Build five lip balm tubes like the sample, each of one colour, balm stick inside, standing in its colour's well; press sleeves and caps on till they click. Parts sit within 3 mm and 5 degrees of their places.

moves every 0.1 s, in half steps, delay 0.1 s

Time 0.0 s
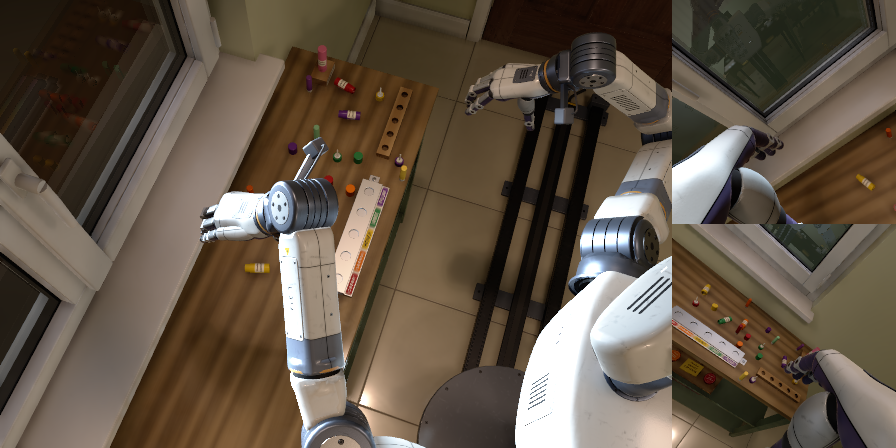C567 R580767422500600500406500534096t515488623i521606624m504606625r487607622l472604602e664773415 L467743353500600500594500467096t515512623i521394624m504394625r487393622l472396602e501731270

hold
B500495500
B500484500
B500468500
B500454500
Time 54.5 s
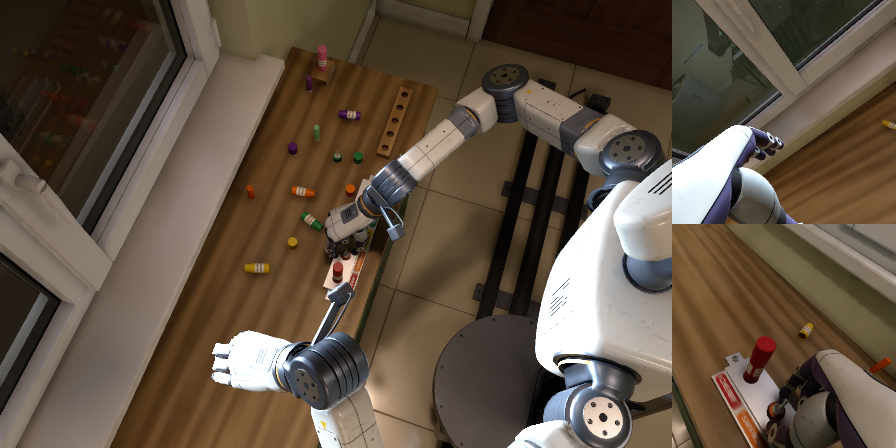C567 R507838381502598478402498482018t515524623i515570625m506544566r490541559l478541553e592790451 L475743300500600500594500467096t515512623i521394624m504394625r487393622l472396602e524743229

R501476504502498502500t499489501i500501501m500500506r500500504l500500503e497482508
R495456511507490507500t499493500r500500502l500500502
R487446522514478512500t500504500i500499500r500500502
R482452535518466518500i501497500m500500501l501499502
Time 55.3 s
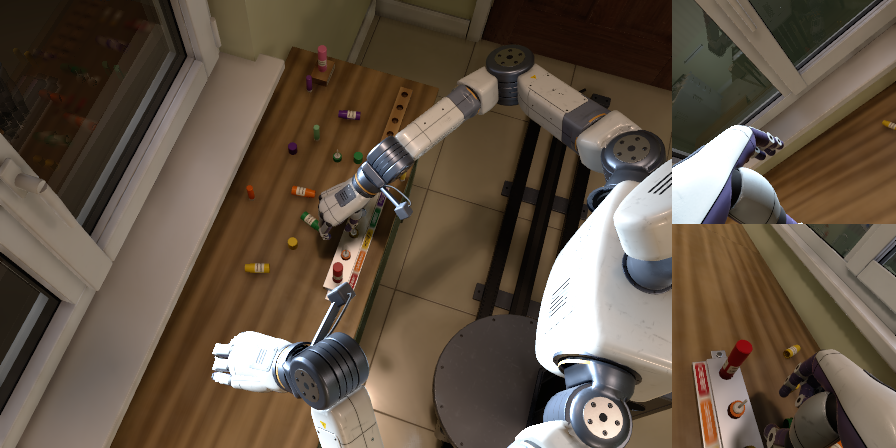C567 R501826391489599496414488451021t515521624i516570625m506544573r490540565l479539559e592778457 L475743300500600500594500467096t515512623i521394624m504394625r487393622l472396602e524743229

R473502554528452527500t500500501
R473506554528452527500t500499500
R473510554528452527500
R473512558530450526500
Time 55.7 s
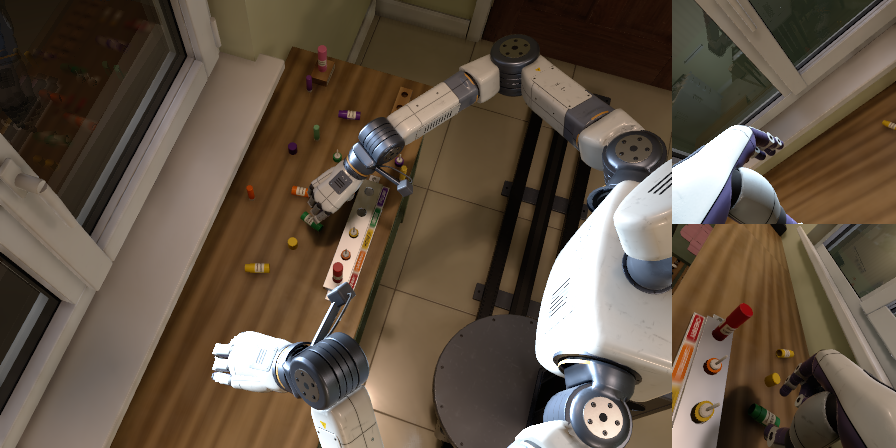C567 R496826401473596507433486427022t515521625i515572626m506544574r490540566l479539559e594775458 L475743300500600500594500467096t515512623i521394624m504394625r487393622l472396602e524743229

R471514558530450526500
R471516558527454525500
R473520554523460523500
R478524547518468518500
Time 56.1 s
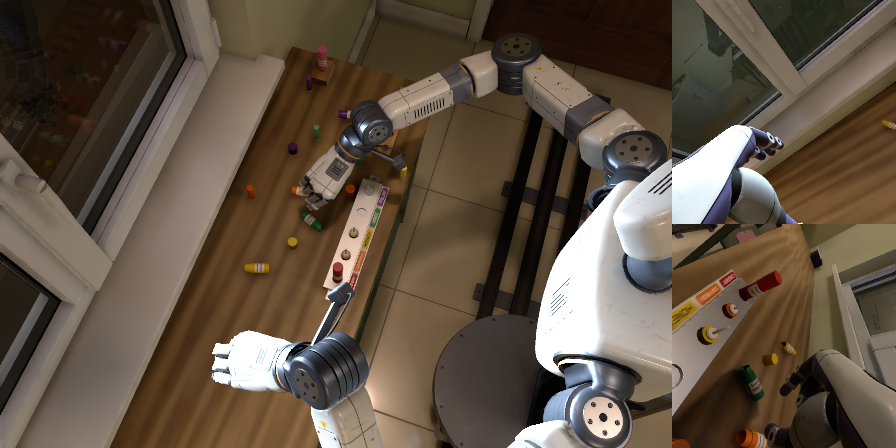C567 R490828412454588512462493408021t515522624i515572626m506544574r490540566l479539559e594775458 L475743300500600500594500467096t515512623i521394624m504394625r487393622l472396602e524743229

R485528536514478512500
R489522522509488507500
hold
R498502502
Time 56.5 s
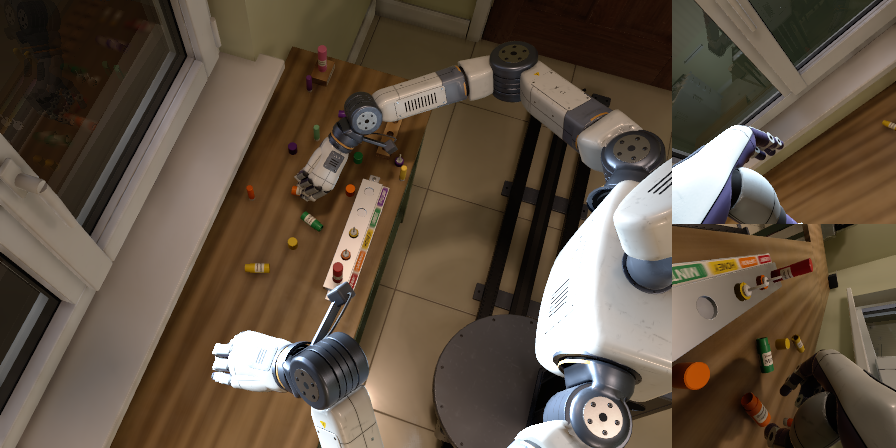C567 R486833419444582512477499403021t515521624i515572626m506544574r490540566l479539559e593779457 L475743300500600500594500467096t515512623i521394624m504394625r487393622l472396602e524743229

hold
hold
R498518500500498500500
R498534500e495510493
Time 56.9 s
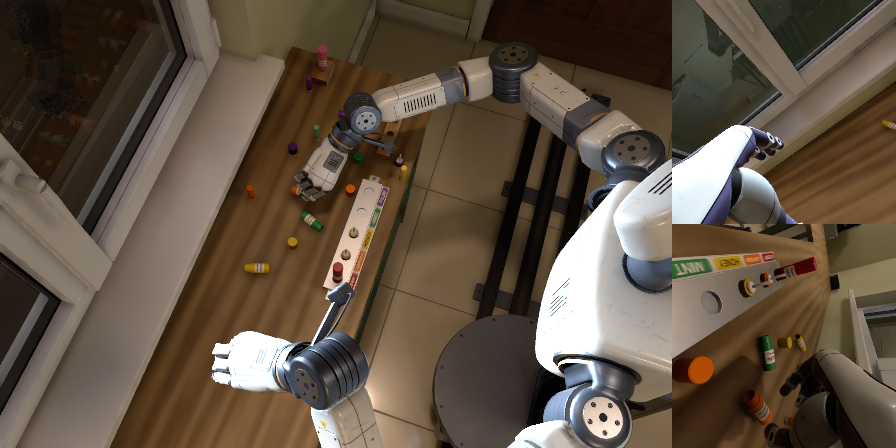C567 R486833420444582512478500402021t515521624i515572626m506544574r490540566l479539559e593780456 L475743300500600500594500467096t515512623i521394624m504394625r487393622l472396602e524743229

R498544500
R500540502t500505501i500494500
R500528500
R500514500t500505500i500494500
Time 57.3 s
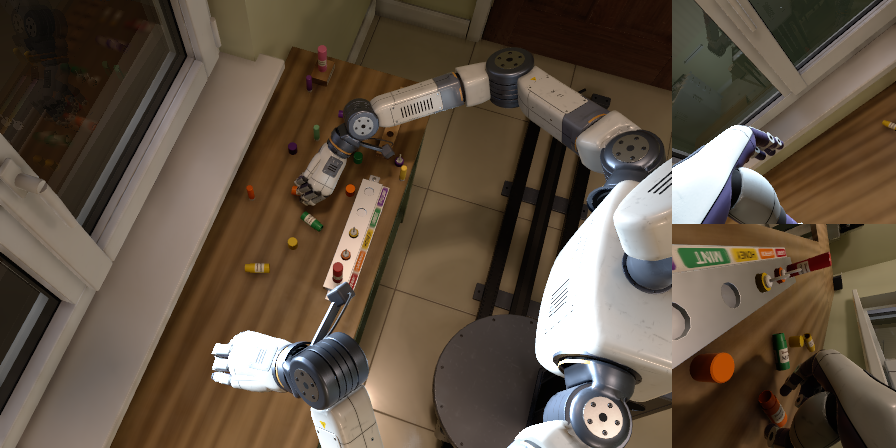C567 R486841420444582512479500402018t515524625i515569626m506544574r490540566l479539559e592783454 L475743300500600500594500467096t515512623i521394624m504394625r487393622l472396602e524743229

Rt500506500i500494500
R500502500t500506500i501494500
Rt500505500i501493500
Rt500501499i500497499
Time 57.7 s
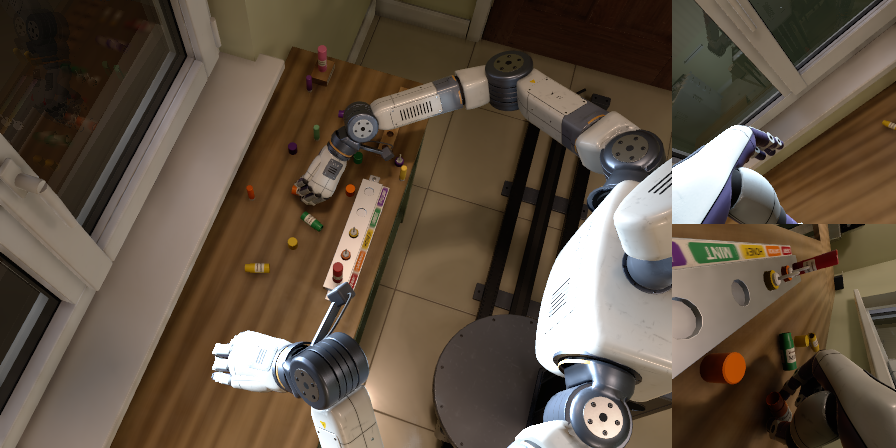C567 R485842420444582512479500402009t515529625i516563626m506544574r490540566l479539559e592783454 L475743300500600500594500467096t515512623i521394624m504394625r487393622l472396602e524743229

Rt501508497i501491497m500500499r500500499l500500499
R502494498500502498500t501516495i502485494m500500497r500500497l500500497
R503480494495504495500i502486495l501500497
R506466485488508487500t501510498i501492498m500500497r500500497
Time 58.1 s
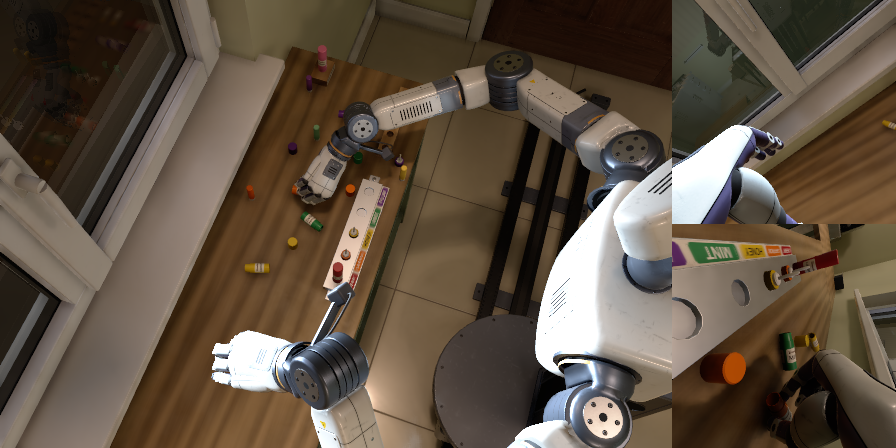C567 R486842420444582512479500402007t515530624i516560625m506544573r490540565l478539558e592783454 L475743300500600500594500467096t515512623i521394624m504394625r487393622l472396602e524743229

R511462476481514478500m500500497r500500497l501501498
R514462468474518469500m500500497l501500498
R517466463469522464500m500500497r500500497l500500498
R517466461465526460500m500500497l500500498
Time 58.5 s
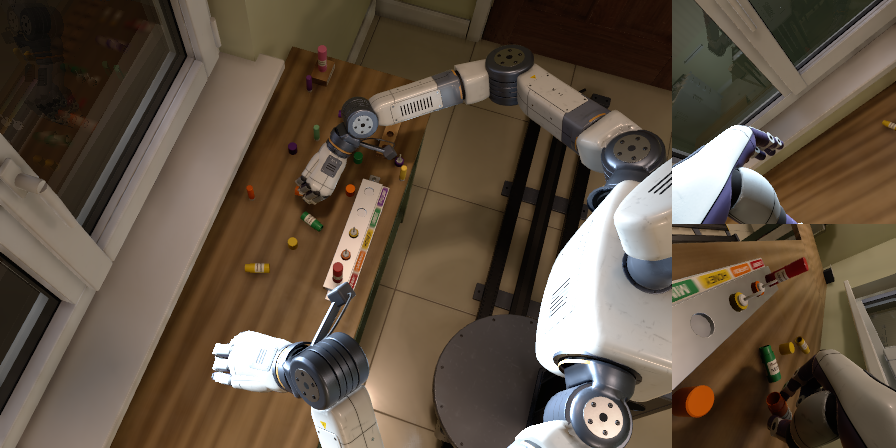C567 R488836416456590507470492405007t515531624i515561626m507544569r490540561l479540555e591780455 L475743300500600500594500467096t515512623i521394624m504394625r487393622l472396602e524743229

R517472463464526458500m500500497r500501497l500500498e484482498
R515474464464526458500
R516478466464526458500m500500497r500501498l500501498
R516480466465526460500
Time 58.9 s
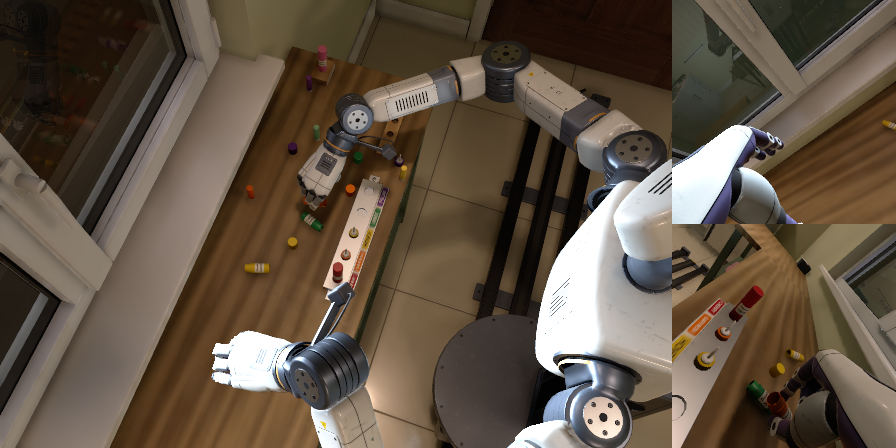C567 R493829407485598487448481416007t515531624i515561626m507544565r490541558l479540553e588776455 L475743300500600500594500467096t515512623i521394624m504394625r487393622l472396602e524743229

R516482468465526460500m500501498r500501498
R516484468465526460500
R516484468464526458500e496502497
R518486465464524458500e500502498
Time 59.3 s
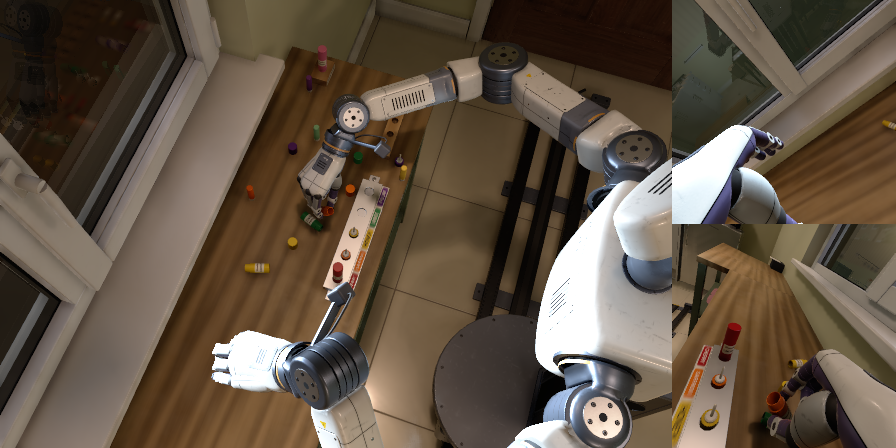C567 R497826399507593465429480432008t515531624i515561626m507545563r490542556l478541551e587777454 L475743300500600500594500467096t515512623i521394624m504394625r487393622l472396602e524743229

R520486465464526458500e504504501
R521486463465526460500e510510503
R523486461465526460500e515510504
R525488458465524462500
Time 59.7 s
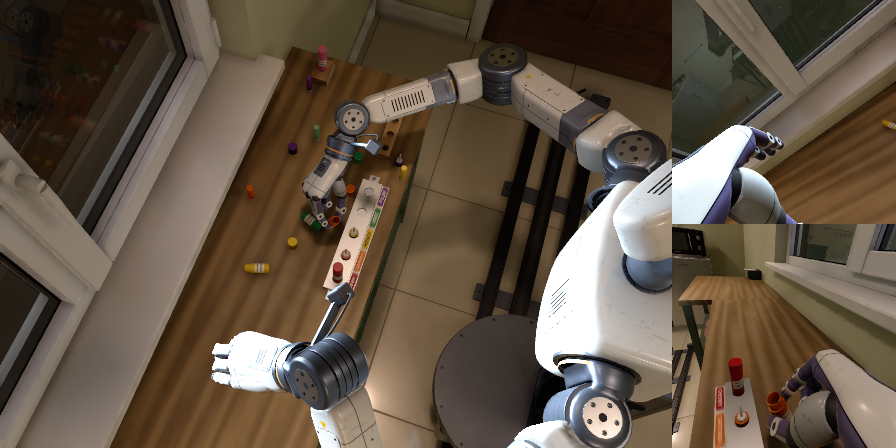C567 R501823393521581445416486448008t515531624i515561626m507545563r490542556l478541551e588778454 L475743300500600500594500467096t515512623i521394624m504394625r487393622l472396602e524743229

R525494458469520466500
R521500463477516475500
R516508470484512482500
R512510480491508489500
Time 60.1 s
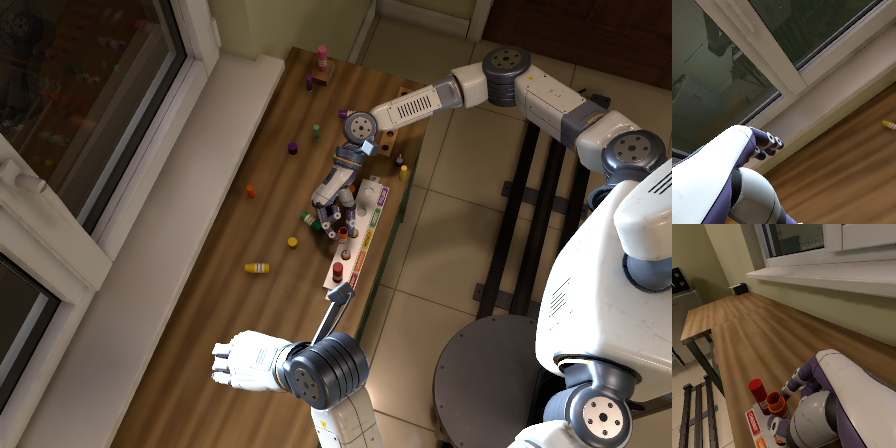C567 R505820384528562427408497462008t515531624i515561626m507545563r490542556l478541551e590780454 L475743300500600500594500467096t515512623i521394624m504394625r487393622l472396602e524743229

hold
hold
R500502500
hold
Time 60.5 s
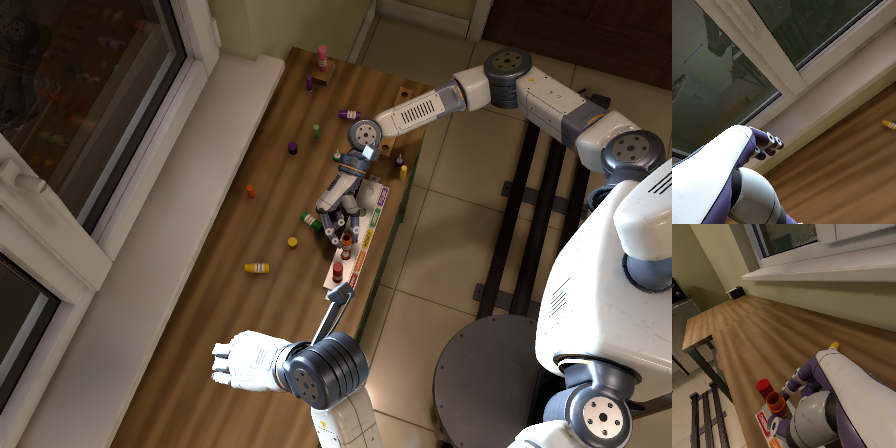C567 R507821381529557423406500465008t515531624i515561626m507545563r490542556l478541551e592782455 L475743300500600500594500467096t515512623i521394624m504394625r487393622l472396602e524743229

hold
hold
R500512500502500502500
R500526498502500504500
R500536498
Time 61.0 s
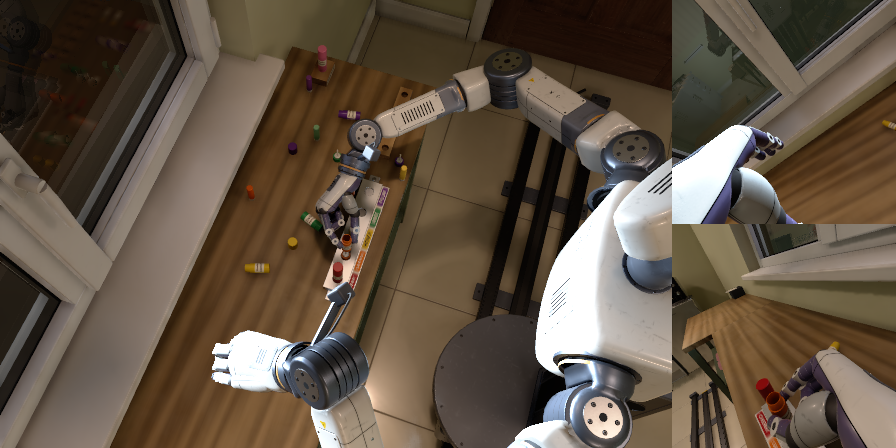C567 R507822381528557423406500465008t515531624i515561626m507545563r490542556l478541551e592782454 L475743300500600500594500467096t515512623i521394624m504394625r487393622l472396602e524743229

R500534500
R500526500
R500518500
R500512500
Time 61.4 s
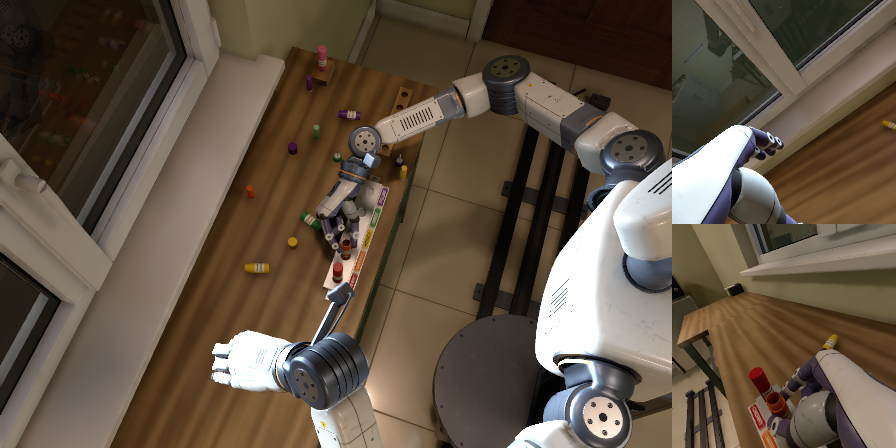C567 R507829381528558424406499465008t515531624i515561626m507545563r490542556l478541551e592785453 L475743300500600500594500467096t515512623i521394624m504394625r487393622l472396602e524743229

R500510500t500507498i501493498r500501500l500501500
R500508500t500502499i500498499l500501500
R500506500t500499500i500501500r500499500l500499500
Rt500497500i499503500r500499500l500499500
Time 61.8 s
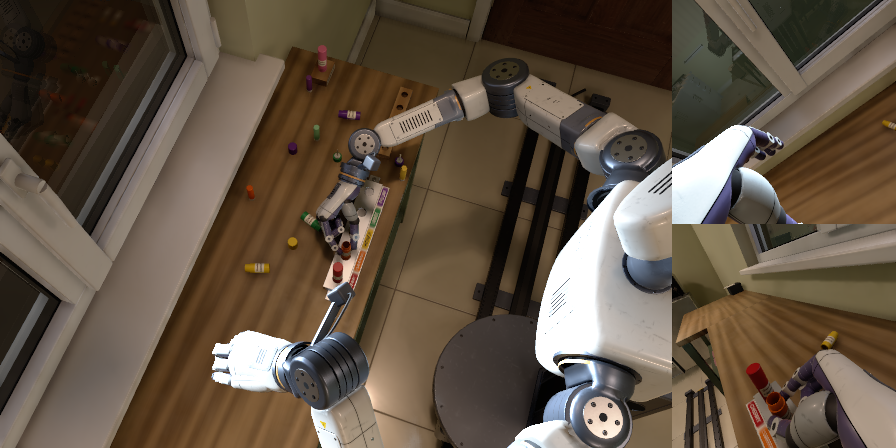C567 R507831381528558424406499465008t515530624i515562626m507545563r490543556l478542551e592787452 L475743300500600500594500467096t515512623i521394624m504394625r487393622l472396602e524743229

Rt500495500i500505500
Rt500492500i500509500m500498503r500500503l500500503
Rt500496500i500506500m500499504r500499504l501499503
Ri500503500m500499509r500499507l501499506
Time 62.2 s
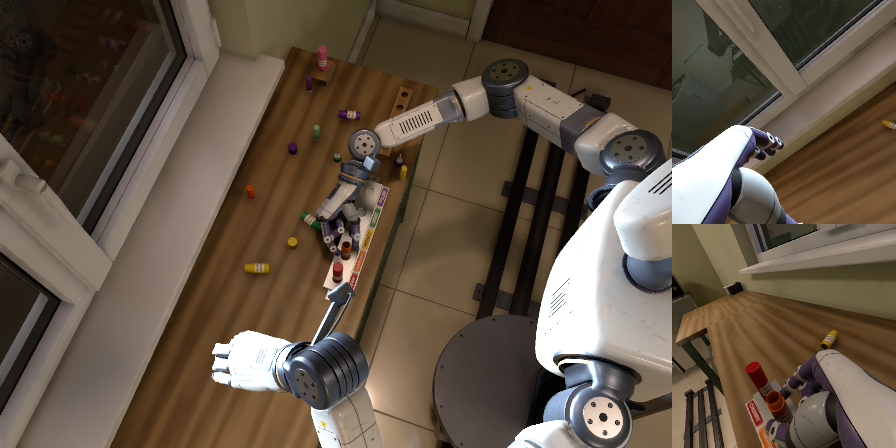C567 R507831381528558424406499465016t515525624i515567626m507544564r490541557l478541552e592787452 L475743300500600500594500467096t515512623i521394624m504394625r487393622l472396602e524743229

R502494498508502501500t500495500i500506500m500500506e499480510
R503484494521506505500m499500506r500500504l500499504
R507476489533510508500l500500502
R512476484542512511500r500500502
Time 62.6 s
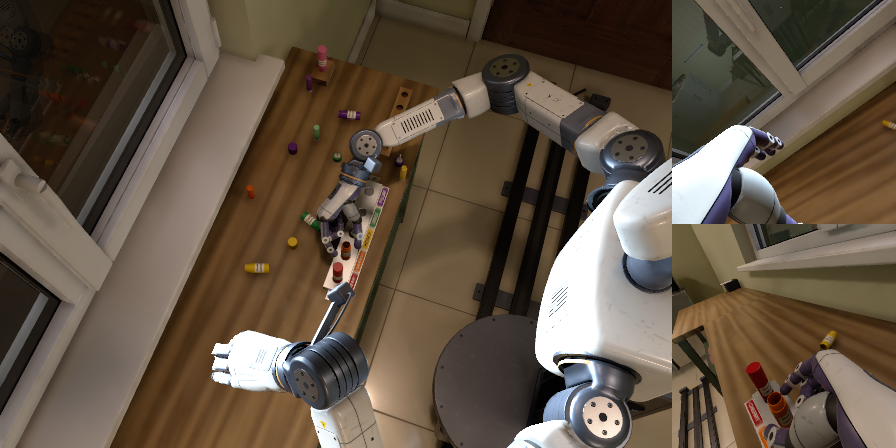C567 R507830381526563427406500467024t515520624i515575626m507543572r491540564l479539558e592783454 L475743300500600500594500467096t515512623i521394624m504394625r487393622l472396602e524743229

R516480482546514512500m500500501l500500501
R518486482544512512500e472386514
R518494482540512511500e466400500
R518500484539510509500
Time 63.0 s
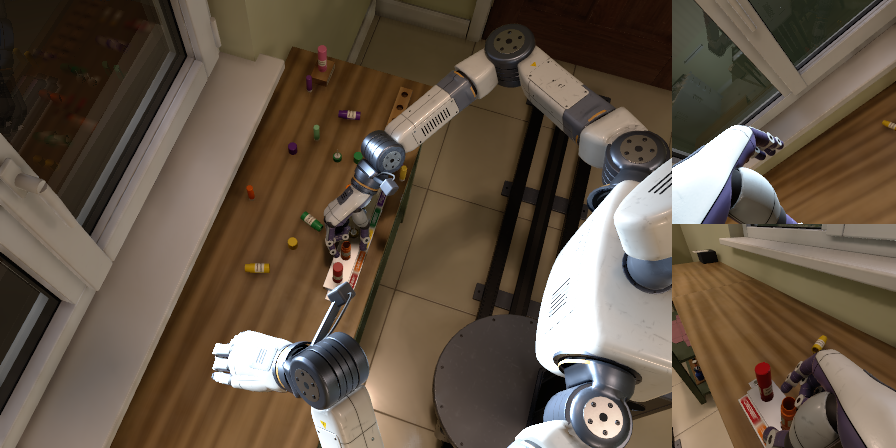C567 R510827378514585449403501476027t515518624i515576626m506543574r491540566l478539559e587760459 L475743300500600500594500467096t515512623i521394624m504394625r487393622l472396602e524743229

R518506484538512509500
R511510491525508507500
R504518498
R500522500
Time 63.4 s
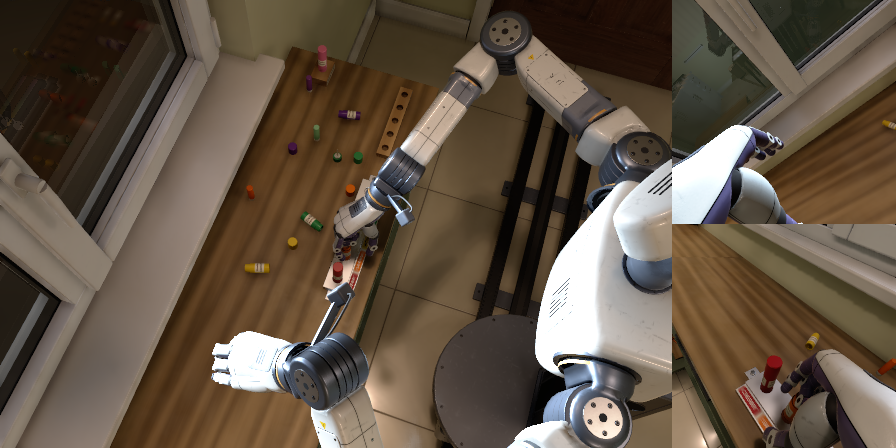C567 R513829376506594466402500482027t515518624i515576626m506543574r491540566l478539559e585759457 L475743300500600500594500467096t515512623i521394624m504394625r487393622l472396602e524743229

R500524500
R502528502
R504534501
R506534503
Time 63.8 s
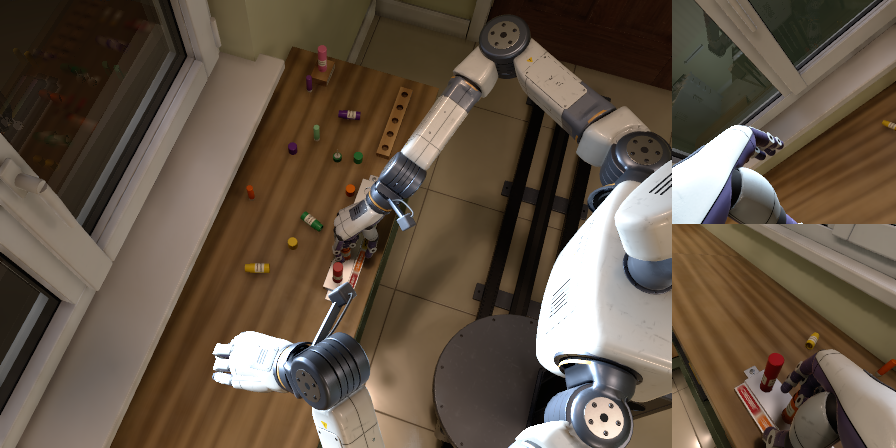C567 R512830376504594466402498481027t515518624i515576626m506544573r491540566l478539559e585760457 L475742300500600500594500467096t515512623i521394624m504394625r487393622l472396602e524743229

R506534503m500500502
hold
R506532503499502492500m501500503
R506520503
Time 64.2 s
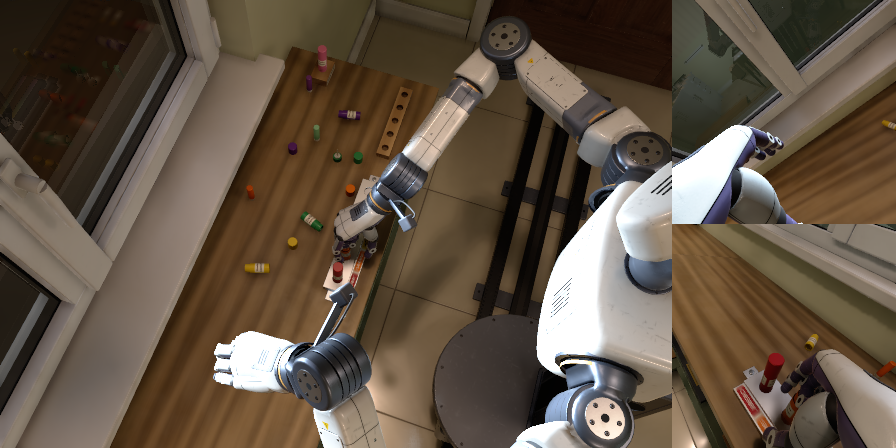C567 R512830376503594467402496481027t515518624i515576626m506543572r491540566l478539559e585761457 L476742300500600500594500467096t515512623i521394624m504394625r487393622l472396602e524743229

R504504501m501500504e494484499
R502480502e494468501
R500460500e498466502
R500460500
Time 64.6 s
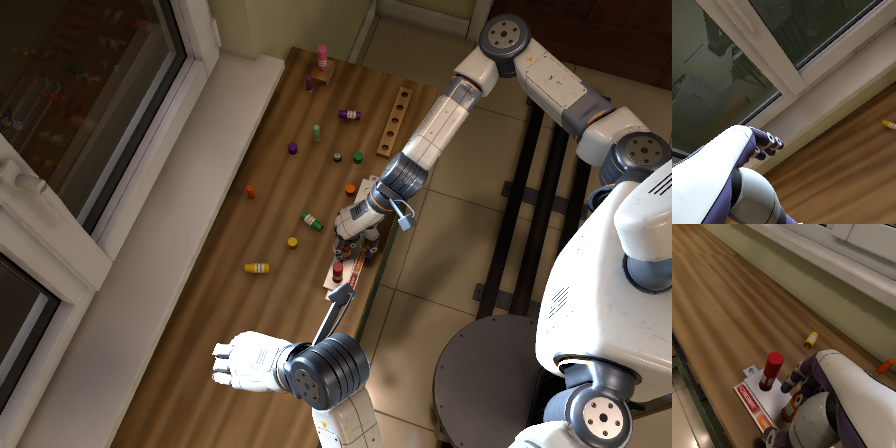C567 R512830376505594467402499482027t515518624i515576626m507543576r491540566l478539559e585759457 L475743300500600500594500467096t515512623i521394624m504394625r487393622l472396602e524743229

R502478500m499500499
Rm499500498
hold
hold
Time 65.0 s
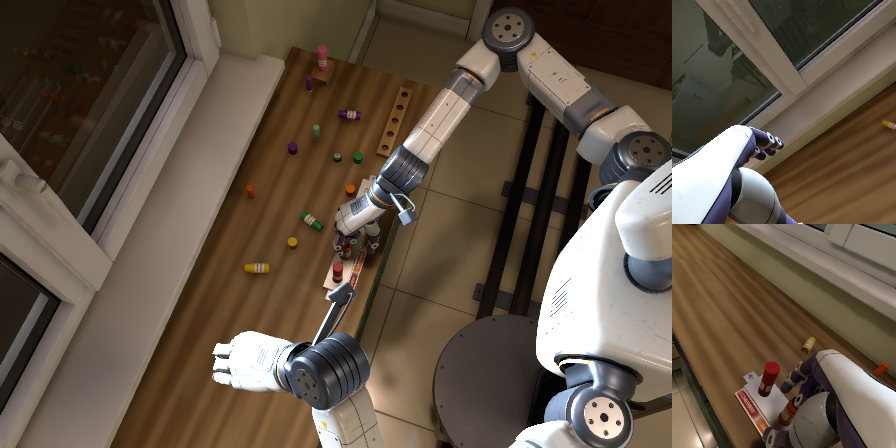C567 R513824376506594466402500482027t515518624i515576626m506543575r491540566l478539559e585756458 L475742300500600500594500467096t515512623i521394624m504394625r487393622l472396602e524743229

hold
R491488507500506500500t500501500i500498500
R480478517500512500500t500506499i500493499m500500499r500500499
R462476531498524500500t500501500i500498500m500501500r499500500
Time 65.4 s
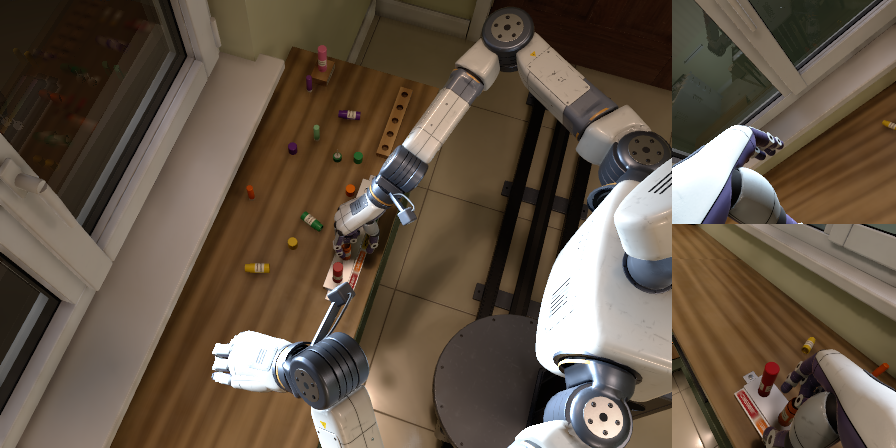C567 R512824377506594466401500483027t515518624i515576626m506543574r491540566l478539559e585755458 L475743300500600500594500467096t515512623i521394624m504394625r487393622l472396602e524743229

R449484543496536502500t500507499i500493499m500500499r499500499l501500499
R440492550496546502500t500502500i500498500m500500501r500500501l501500500
R437498555496554502500t500505499i500494499m501500500r501500500e493518495
R438500552497558504500t500500501i499500500m500500501r500500501e487520490
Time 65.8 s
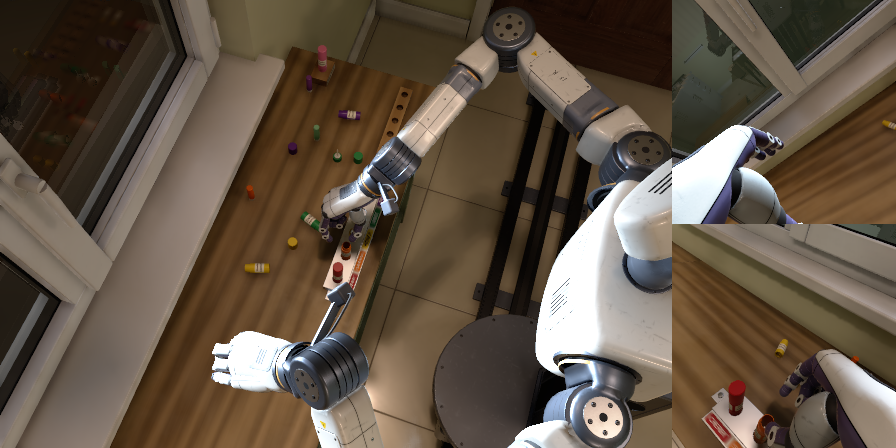C567 R501820385496593464400499509018t515524624i515570625m506543574r490540566l479539559e585757458 L475743300500600500594500467096t515512623i521394624m504394625r487393622l472396602e524743229

R438502550495560505500t500505499i500494499m500500499r500500499
R441504546495560505500t500498501i500501501m500500501r499500500
R441508546497560504500t500499500
R443508544497560504500m500500501r500500501e464520470
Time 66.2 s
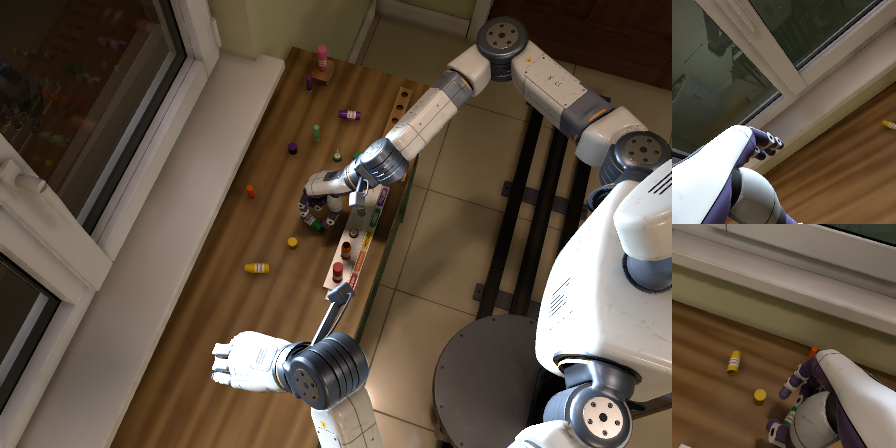C567 R490820394481592465409498542014t515526624i515567625m506543574r490540565l479539559e583761455 L475743300500600500594500467096t515512623i521394624m504394625r487393622l472396602e524743229

R443508546496560502500i500501500
R443506546496560502500
R439508546496560502500
R435508547497560504500
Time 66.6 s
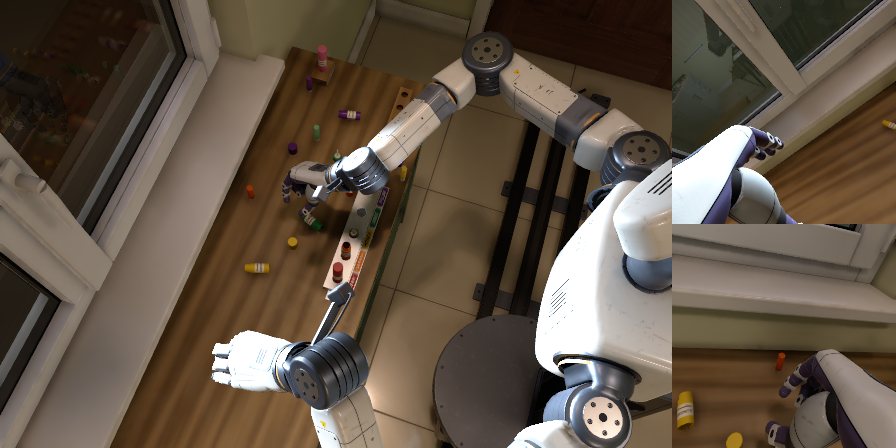C567 R479821403467590473433498574017t515524624i515569626m506543575r490540566l479539559e576765449 L475743300500600500594500467096t515512623i521394624m504394625r487393622l472396602e524743229

R434508549497558504500e446514440
R437510546496552502500e450508440
R443510544496544502500e454506441
R454510534498532502500
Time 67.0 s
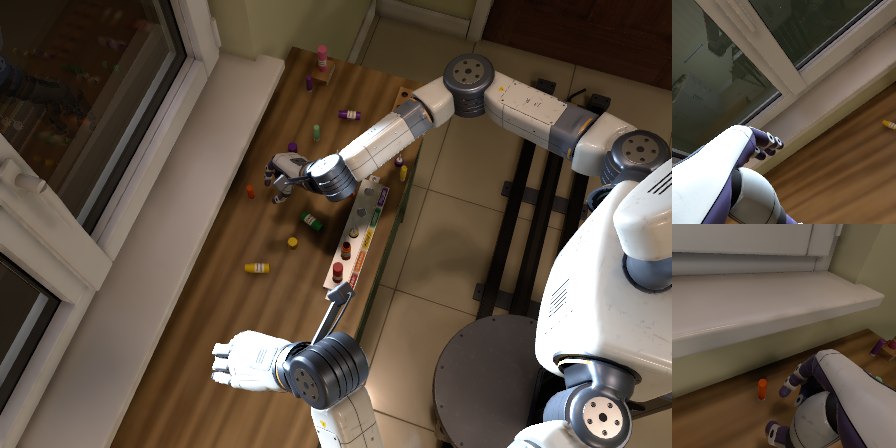C567 R466823413457589485465499594017t515524624i515570626m506543575r490540566l479539559e566768439 L475743300500600500594500467096t515512623i521394624m504394625r487393622l472396602e524743229

R465508527500522502500
R480504515500512502500
hold
hold
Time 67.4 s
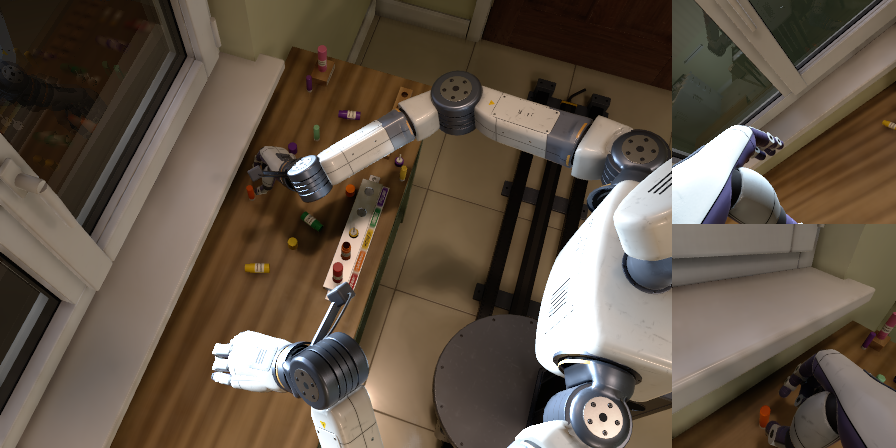C567 R458825418454588491482500598017t515524624i515570626m506543575r490540566l479539559e561769431 L475743300500600500594500467096t515512623i521394624m504394625r487393622l472396602e524743229

R502500500
hold
R496508501
R488520498
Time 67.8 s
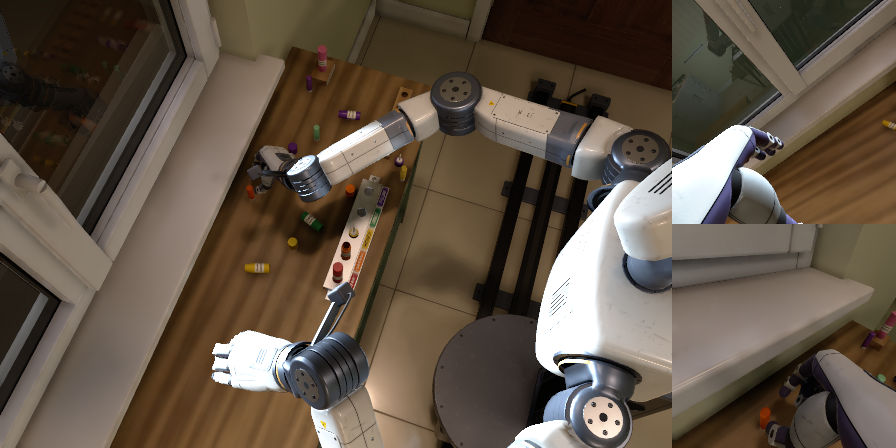C567 R458825419453588492482500598017t515524624i515570626m506543575r490540566l479539559e560769430 L475743300500600500594500467096t515512623i521394624m504394625r487393622l472396602e524743229

R483530494t500504501i500494500
R483534494
R486528498502500498500t500505500i500494500
R490518499t500506500i500494500
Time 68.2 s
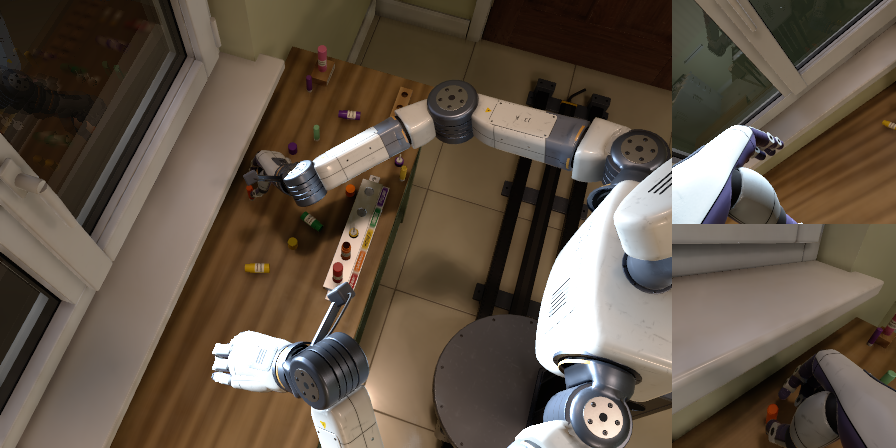C567 R455830418454588491482500598012t515527625i515565626m506543574r490540566l479539559e558772425 L475743300500600500594500467096t515512623i521394624m504394625r487393622l472396602e524743229

Rt500506500i500494500
Rt500505500i501494500
Rt500505500i501493500
Rt500504499i501495499
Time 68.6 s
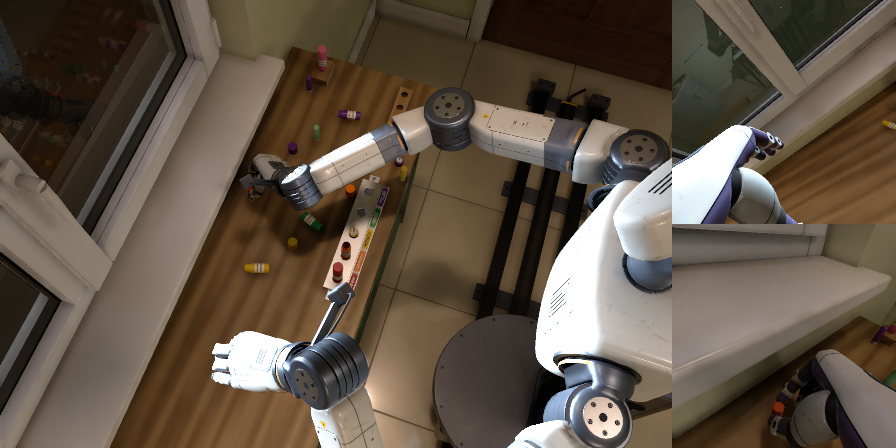C567 R455832418454589492482500598004t515533625i516559626m506543574r490540566l479539559e558773424 L475743300500600500594500467096t515512623i521394624m504394625r487393622l472396602e524743229

Rt500509497i501491496m500500498r500500498l500500499
R502500500t501515495i502486494m500500497r500500497l500500497
R509486495500496500500t502516494m500500497l501500497
R520468485500494500500t502516495i502485495m500500497r500500497
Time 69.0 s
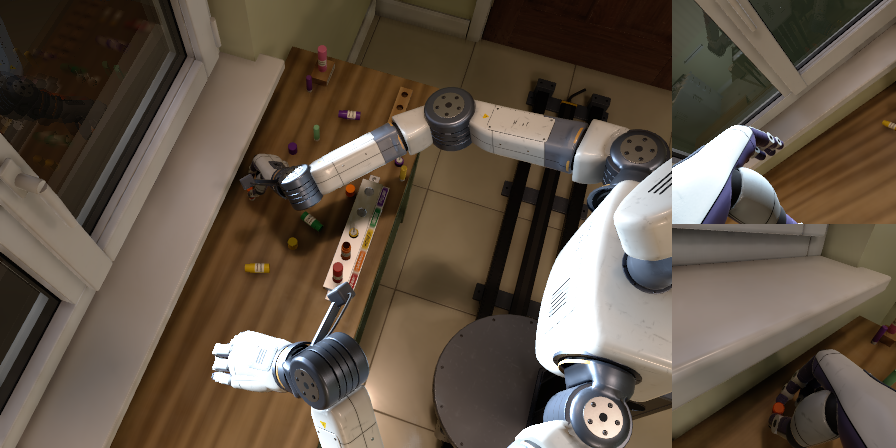C567 R455832418454589492482500598002t515533625i516558626m506543573r490540565l479539558e558773424 L475743300500600500594500467096t515512623i521394624m504394625r487393622l472396602e524743229

R543454472500486502500i503485495m500500497r500500497l501501497e525474555
R563450458498478500500m500500497e535470568
R576454450500470500500t502515495m500500497r500500497l500500498
R580458447500468500500i502484494m500500497r500500497l500500498
